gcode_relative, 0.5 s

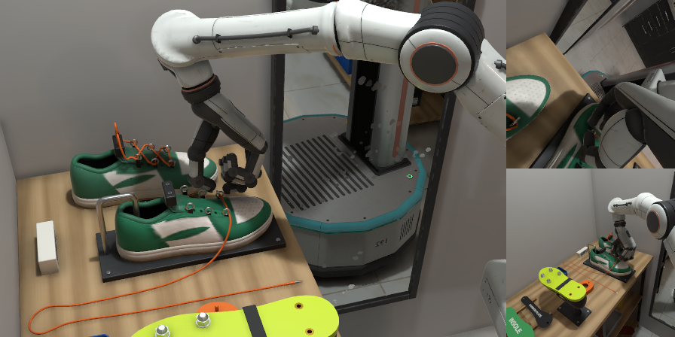R 627 -263 77, 26 37 -89, -92 -19 -34, 2, tips 25 49 155, 25 84 156, 9 61 105, -14 57 94, -30 55 84. Base. Camera 624 727 918, -5 -78 -62, -100 6 0

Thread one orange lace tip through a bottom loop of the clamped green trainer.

G91 G1 X-0.2 Y2.1 Z-5.8 A0.0 B0.0 C0.0 S0.7
M100 (thumb) -0.6 2.5 0.6
M100 (index) 0.1 -2.6 0.1
